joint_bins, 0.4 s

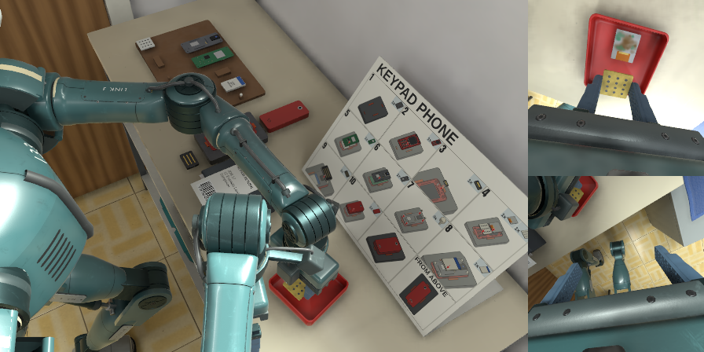R joints 94 45 -63 114 -74 115 -106, 374 -182 220, 0 0 -100, 0 -100 0, 110. L joints 89 -8 -89 60 88 -91 99, 487 -101 60, 0 0 -100, 52 -85 0, 41. Torso joints 253. Base. Camera 348 -430 841, 13 58 -80, 98 -21 0

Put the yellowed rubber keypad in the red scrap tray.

128 128 128 128 128 128 128 255 116 126 122 124 119 138 127 64 128 128 128 128
